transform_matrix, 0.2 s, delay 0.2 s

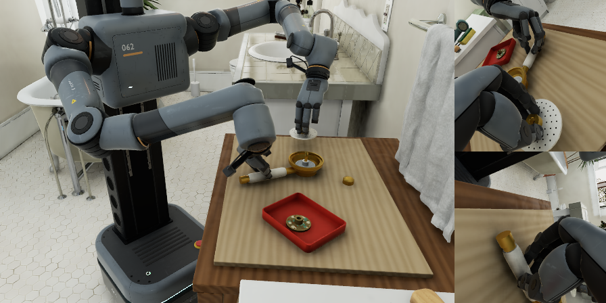R 553 48 36, 14 51 -85, -97 26 0, 12, tips 17 31 122, 25 62 124, 6 58 124, -14 43 57. L 500 254 74, 0 0 -100, -50 87 0, 13, tips 17 -31 123, 25 -59 125, 6 -60 124, -13 -41 58. Camera 1071 -498 490, -68 56 -47, 64 77 -1
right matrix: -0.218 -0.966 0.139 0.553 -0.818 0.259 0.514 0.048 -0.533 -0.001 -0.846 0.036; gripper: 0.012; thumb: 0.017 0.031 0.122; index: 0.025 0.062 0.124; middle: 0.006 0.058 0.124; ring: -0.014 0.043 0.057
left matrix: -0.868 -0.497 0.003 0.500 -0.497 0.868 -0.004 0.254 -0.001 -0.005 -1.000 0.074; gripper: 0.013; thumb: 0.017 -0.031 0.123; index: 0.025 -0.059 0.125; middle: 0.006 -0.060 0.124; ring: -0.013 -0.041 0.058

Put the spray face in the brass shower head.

right matrix: -0.221 -0.965 0.139 0.554 -0.818 0.261 0.512 0.048 -0.530 0.000 -0.848 0.033; gripper: 0.000; thumb: 0.027 0.078 0.094; index: 0.023 0.031 0.107; middle: 0.006 0.031 0.105
left matrix: -0.868 -0.496 0.001 0.535 -0.496 0.868 -0.004 0.217 0.001 -0.004 -1.000 0.107; gripper: 0.000; thumb: 0.019 -0.045 0.119; index: 0.024 -0.051 0.122; middle: 0.006 -0.053 0.121; ring: -0.013 -0.042 0.057
